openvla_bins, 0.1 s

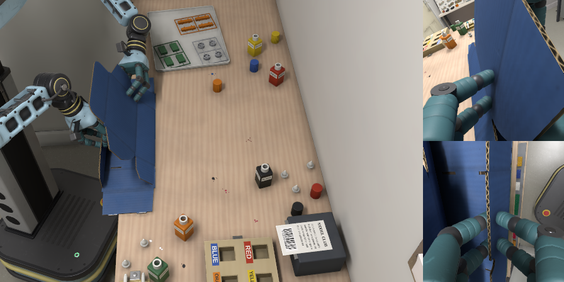R -295 -7 1349, 40 57 72, -91 30 27, 0, tips 19 -3 131, 19 9 127, -19 10 129, -19 -3 131. L -231 -131 1414, -5 94 -34, -92 9 37, 0, tips 19 7 131, 19 -5 129, -19 -7 131, -19 5 131. Base. Camera 1903, 0 -64 -77

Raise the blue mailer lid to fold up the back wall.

128 128 128 128 128 128 1 128 128 128 128 128 128 128 128 128 128 128 128 126 130 130 130 134 126 0 128 128 128 128 128 128 128 128 128 128 128 128 128 128 128
